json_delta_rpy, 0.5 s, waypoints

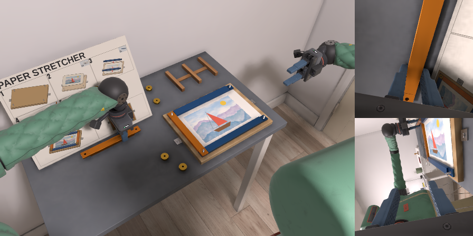R 591 -476 939, -11 99 -9, 1 -9 -100, 50. L 708 119 815, 0 0 -100, 99 11 0, 23. Base. Camera 70 242 1640, 57 -30 -76, -46 -89 1

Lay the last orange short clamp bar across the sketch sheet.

{"right": {"position": {"x": 0.0, "y": 0.1, "z": 0.1}}, "left": {"position": {"x": -0.8, "y": -63.7, "z": 57.7}, "rotation": {"roll": -0.1, "pitch": 0.0, "yaw": 9.3}, "grip": 0.00}}
